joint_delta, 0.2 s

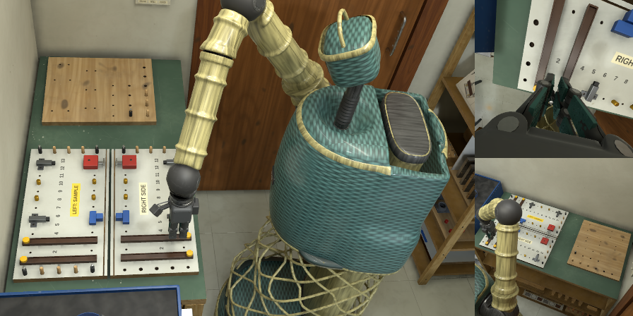R joints 146 -9 52 116 -33 -41 67, 474 207 102, 0 -1 -100, 15 -99 1, 10. Torso joints 579. Base. Camera 479 1203 1472, -9 -69 -72, -99 -1 14

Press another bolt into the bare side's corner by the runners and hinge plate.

R492462528470508497527490 B500500500
